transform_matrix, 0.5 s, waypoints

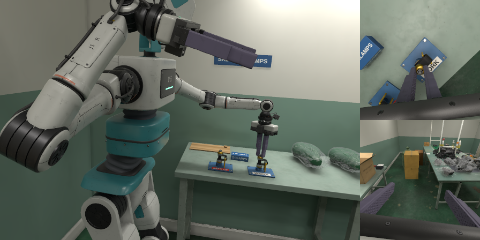R 398 -380 1303, 96 -1 -29, -4 -99 -11, 128. L 549 422 839, 0 0 -100, 79 -62 0, 19. Base. Camera 376 -888 1285, -20 95 -22, 98 21 5
right matrix: 0.287 -0.043 0.957 0.398 -0.121 -0.993 -0.008 -0.380 0.950 -0.114 -0.290 1.303; gripper: 0.128
left matrix: 0.618 0.786 0.004 0.549 0.786 -0.618 -0.001 0.422 0.002 0.003 -1.000 0.839; gripper: 0.019
base: 0.000 0.000 0.000

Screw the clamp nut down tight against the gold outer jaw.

right matrix: 0.288 -0.043 0.957 0.398 -0.121 -0.993 -0.008 -0.379 0.950 -0.114 -0.291 1.303
left matrix: 0.621 0.783 0.021 0.550 0.783 -0.622 0.024 0.424 0.032 0.001 -0.999 0.864; gripper: 0.028
